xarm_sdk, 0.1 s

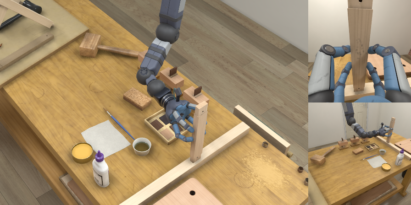R 260 409 193, 11 99 3, 69 -6 -72, 56, tips 0 -37 146, 34 2 146, 1 35 146, -36 -3 146. Base. Camera 1019 1047 1322, -46 -53 -71, -77 63 3
arm.set_servo_cartesian([259.8, 408.9, 192.8, -87.8, -43.9, -7.8])
arm.set_gripper_position(317)
arm.move_thumb(0.0, -37.3, 145.9)
arm.move_index(34.2, 2.3, 145.6)
arm.move_middle(0.7, 34.6, 145.6)
arm.move_ring(-35.6, -2.8, 146.1)
base.move(0.0, 0.0, 0.0)

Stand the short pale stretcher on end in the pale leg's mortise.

arm.set_servo_cartesian([254.4, 409.6, 187.8, -87.7, -45.0, -7.9])
arm.set_gripper_position(231)
arm.move_thumb(0.0, -27.0, 142.6)
arm.move_index(19.6, -8.7, 139.8)
arm.move_middle(-9.1, 19.8, 140.7)
arm.move_ring(-20.0, 8.8, 140.9)
base.move(-0.2, 0.0, 0.0)
